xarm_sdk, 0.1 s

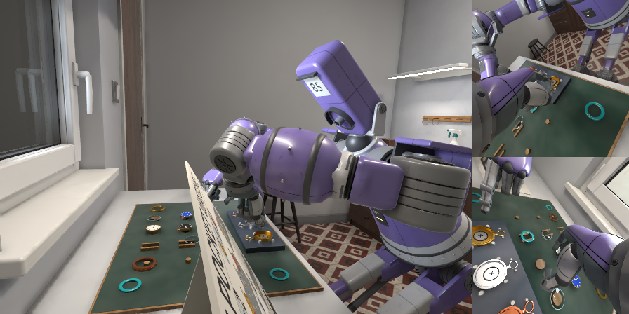R 555 -30 849, 0 0 -100, 81 59 0, 28, tips 16 17 107, 16 77 108, 6 44 74, -10 40 66. L 513 165 856, 0 1 -100, 47 89 1, 0, tips 32 -78 95, 29 -110 122, 5 -40 64, -10 -38 58. Base. Camera 675 716 1114, -21 -96 -15, -98 21 3
right.set_servo_cartesian([555.2, -29.6, 848.8, -179.9, 0.1, 126.4])
right.set_gripper_position(252)
right.move_thumb(16.2, 17.0, 106.6)
right.move_index(16.2, 77.4, 107.5)
right.move_middle(6.3, 43.5, 74.1)
right.move_ring(-9.8, 40.4, 66.0)
left.set_servo_cartesian([513.2, 164.8, 856.0, 179.7, -0.1, 152.3])
left.set_gripper_position(0)
left.move_thumb(32.4, -77.9, 94.7)
left.move_index(28.8, -110.3, 121.7)
left.move_middle(5.1, -40.4, 63.7)
left.move_ring(-10.0, -37.8, 58.4)
base.move(0.0, 0.0, 0.0)

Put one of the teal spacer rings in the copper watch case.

right.set_servo_cartesian([559.0, 22.0, 840.2, -179.9, 0.1, 133.4])
right.set_gripper_position(253)
right.move_thumb(16.6, 16.7, 107.1)
right.move_index(16.2, 77.5, 107.6)
right.move_middle(6.3, 43.5, 74.2)
right.move_ring(-9.8, 40.6, 65.8)
left.set_servo_cartesian([507.5, 196.8, 859.4, 180.2, 0.0, 169.3])
left.move_thumb(33.0, -78.2, 95.3)
left.move_middle(5.2, -40.4, 63.6)
left.move_ring(-10.0, -37.8, 58.3)
base.move(0.0, -0.1, 0.0)
